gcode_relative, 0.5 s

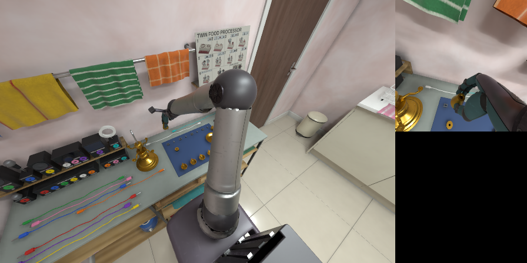R 603 -14 1093, 7 25 -96, 97 -25 1, 20, tips 15 30 124, 24 64 125, 6 66 126, -10 43 56, -22 42 51. Base. Camera 10 112 1654, 58 -35 -74, -52 -86 0

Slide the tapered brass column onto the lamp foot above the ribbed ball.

G91 G1 X-2.6 Y100.7 Z58.5 A0.2 B-0.3 C9.1 S5.1
